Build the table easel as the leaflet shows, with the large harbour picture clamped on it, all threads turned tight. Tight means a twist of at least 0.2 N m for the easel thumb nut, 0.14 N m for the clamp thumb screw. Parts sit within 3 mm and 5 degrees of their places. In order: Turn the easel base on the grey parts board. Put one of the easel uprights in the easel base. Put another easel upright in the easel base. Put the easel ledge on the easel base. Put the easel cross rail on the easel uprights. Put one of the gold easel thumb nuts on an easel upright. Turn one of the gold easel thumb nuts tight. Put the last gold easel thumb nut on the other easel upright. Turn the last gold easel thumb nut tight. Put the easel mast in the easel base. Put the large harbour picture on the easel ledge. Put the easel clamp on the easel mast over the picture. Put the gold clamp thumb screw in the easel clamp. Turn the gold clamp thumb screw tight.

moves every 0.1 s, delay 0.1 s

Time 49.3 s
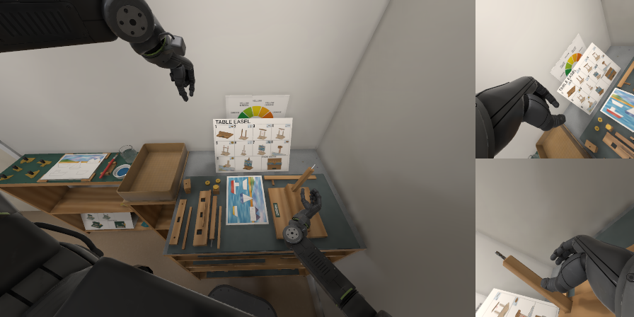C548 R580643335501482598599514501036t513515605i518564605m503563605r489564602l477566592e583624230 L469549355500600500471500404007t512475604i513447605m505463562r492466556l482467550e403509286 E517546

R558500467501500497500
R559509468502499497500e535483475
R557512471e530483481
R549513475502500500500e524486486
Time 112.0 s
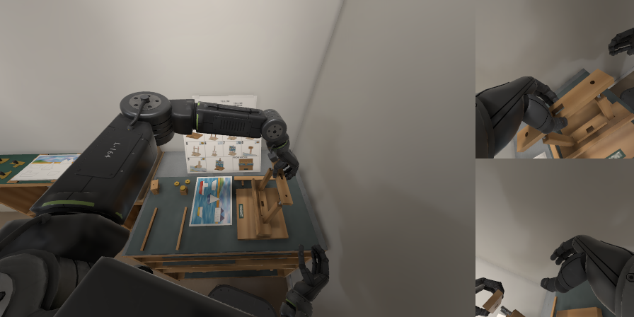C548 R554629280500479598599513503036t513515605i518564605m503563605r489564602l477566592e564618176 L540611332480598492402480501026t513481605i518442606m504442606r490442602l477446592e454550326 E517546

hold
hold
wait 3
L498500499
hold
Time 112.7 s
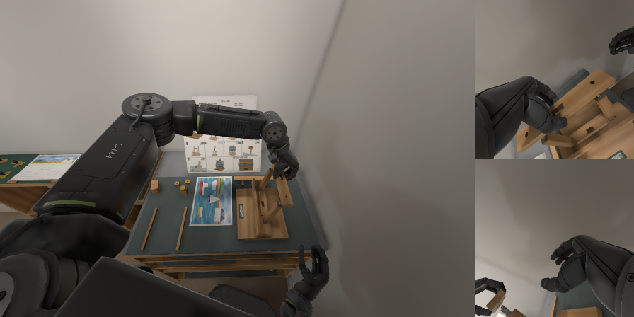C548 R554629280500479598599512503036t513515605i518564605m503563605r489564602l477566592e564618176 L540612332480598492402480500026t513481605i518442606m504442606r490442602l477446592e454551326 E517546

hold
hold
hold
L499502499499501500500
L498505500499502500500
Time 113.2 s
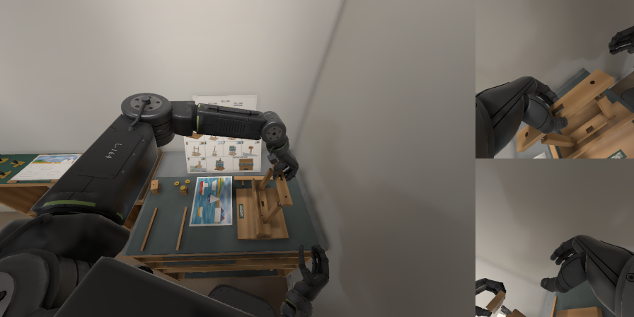C548 R554629280500479598599512503036t513515605i518564605m503563605r489564602l477566592e564618176 L540612332480598492402480500026t513481605i518442606m504442606r490442602l477446592e454551326 E517546

L498507500
L498507499
L498507499
L497508499
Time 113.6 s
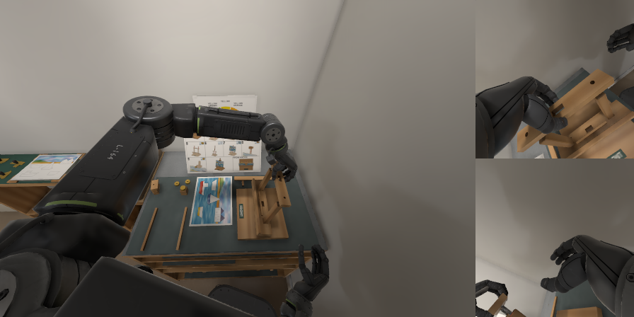C548 R554629280500479598599512503036t513515605i518564605m503563605r489564602l477566592e564618176 L539614332480598492402480502026t513481605i518442606m504442606r490442602l477446592e453553326 E517546

L497510499
L496512499
L496514499
L495514499
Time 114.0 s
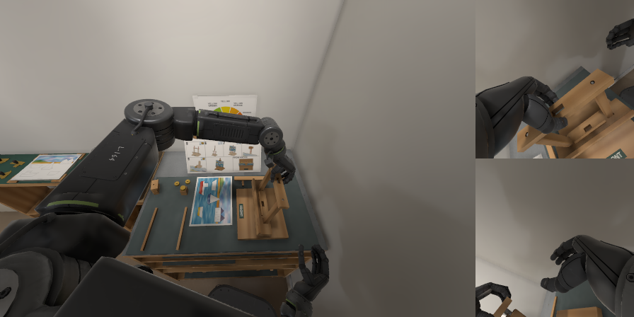C548 R554629280500479598599513503036t513515605i518564605m503563605r489564602l477566592e564618176 L538618332480598492402480502026t513481605i518442606m504442606r490442602l477446592e453555326 E517546

hold
Lt500477493m499506497r500502500
hold
hold
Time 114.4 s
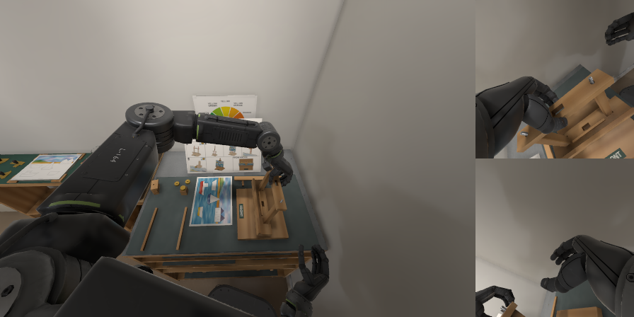C548 R554629280500479598599512503036t513515605i518564605m503563605r489564602l477566592e564618176 L537621332480598492402480502026t513481605i517442606m503442605r490442602l477446592e452556326 E517546

L499500499t500483495i500510497m500505498
Lt500494499i500504499m500502500r500501500
Lt500501500i500499500m501500500r500499500l500499500
Lt500501500i500499500m500499500r500498500l500498500
Lt500501500i500498500m500498500r500498500l500497500
Lt500502500i500498500m500497500r500497500l500497500
Lt500505500i500494500m500494500r500495500l500492500
Lt500509500i500490500m500490500r500490500l500485500
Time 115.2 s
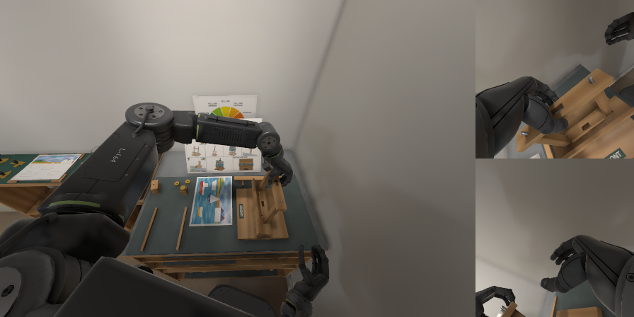C548 R554629280500479598599512503036t513515605i518564605m503563605r489564602l477566592e564618176 L537621332480598492402480502035t513485605i518438606m503437605r490438603l477442592e452556326 E517546

Lt500507500i500492500m500493500l500485500
Lt500504500l500492500
Li500499500l500497500
hold
hold
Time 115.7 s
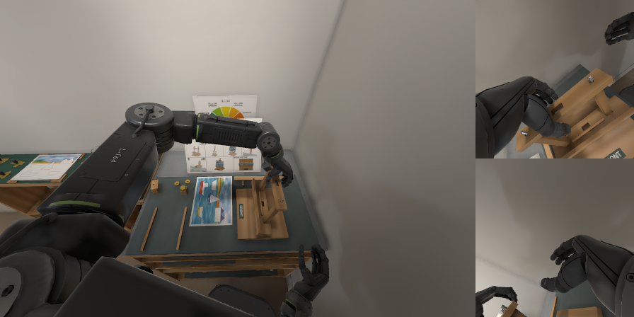C548 R554629280500479598599512503036t513515605i518564605m503563605r489564602l477566592e564618176 L537621332480598492402480502049t513492605i518430606m503431605r489429602l477428592e452556326 E517546

Lt500499500
L500498499
L503488499
Re499500500 L505477499e504486500
L507469499
L506468498
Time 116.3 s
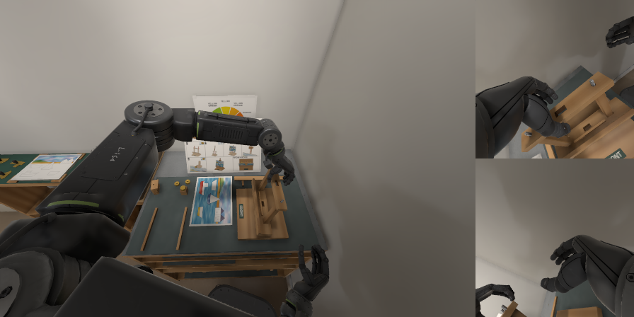C548 R554629280500479598599512503036t513515605i518564605m503563605r489564602l477566592e564618176 L539616332480598492402480502048t513491605i518430606m503431605r489429602l477428592e453553326 E517546

L504476498
hold
hold
hold
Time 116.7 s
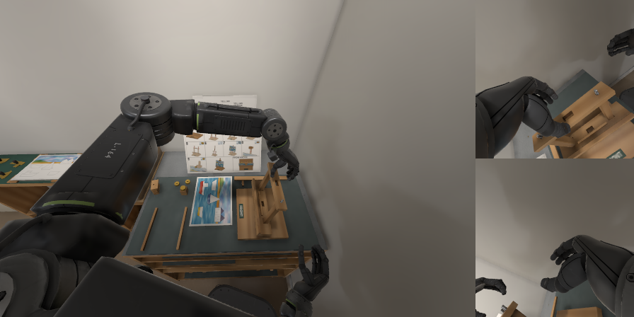C548 R554629280500479598599513503036t513515605i518564605m503563605r489564602l477566592e564618176 L540610332480598492402480502048t513491605i518430606m503431605r489429602l477428592e454550326 E517546

hold
L500499499
Lt500502500i500498500m500504498r500501499
Lt500508500i498491500m500516491r500514495l501505500
Lt499515500i496485499m501527477r501528483l504526494
Lt500517499i496485498m502527467r502533465l506539477
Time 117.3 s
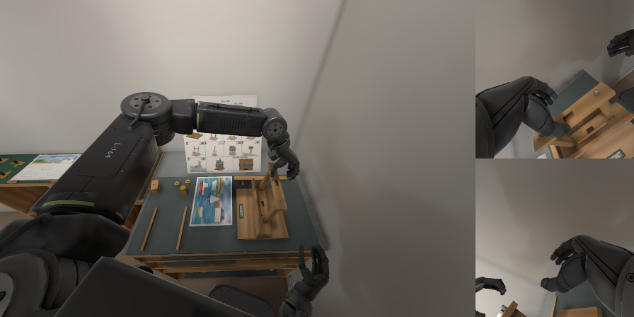C548 R554629280500479598599513503036t513515605i518564605m503563605r489564602l477566592e564618176 L540610332480598492402480502050t513496605i517424606m503442600r490438599l477432592e454550326 E517546

Lt500512498i497490498m502516468r502522462l504531461
Lr501508475l501514467
Ll500501481
Lm500500497l501499496
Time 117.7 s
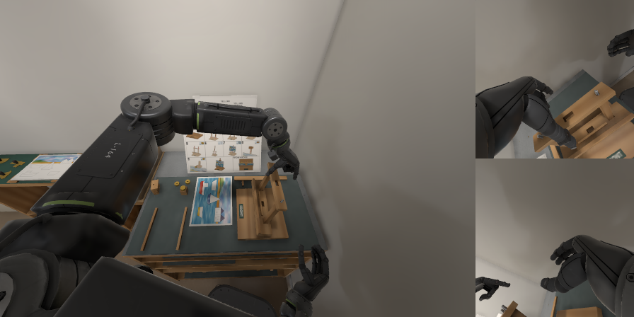C548 R554629280500479598599512503036t513515605i518564605m503563605r489564602l477566592e564618176 L540610332480598492402480502060t513510603i513411604m505463564r492466560l482469554e454550326 E517546

L497499500500499500500t500493501i500503501r500500496l501499497
L484496503501494499500t500487501i500508501
L468493508502488498500t500484501i500511501
L450494513503482497500t500487500i500512500e446488494
